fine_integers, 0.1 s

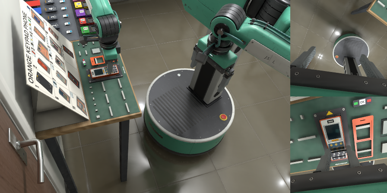R 530 -101 39, 1 -2 -100, -36 -93 1, 37. L 398 270 252, 0 0 -100, 0 -100 0, 110. Base. Camera 928 568 893, -40 -43 -81, -79 61 7
53026,-10125,3940,30752,-5740,222,3731,39833,26986,25153,31405,8,-25,11000,0,0,0

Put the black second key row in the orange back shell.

52820,-9548,3364,30796,-5738,217,3532,39819,26967,25150,31408,7,-21,11000,5,3,3
